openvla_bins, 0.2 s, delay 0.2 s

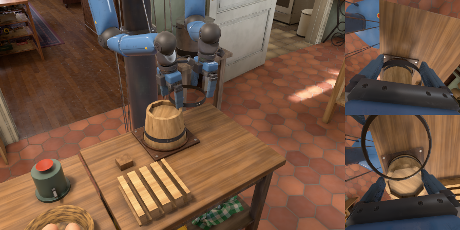R -2 -63 1073, 10 78 62, 53 48 -70, 94. L 118 -106 1135, -8 84 53, 53 49 -69, 94. Base. Camera 743, -1 -82 -58

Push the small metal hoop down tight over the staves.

103 137 115 128 128 128 255 103 138 114 128 128 128 255 128 128 128
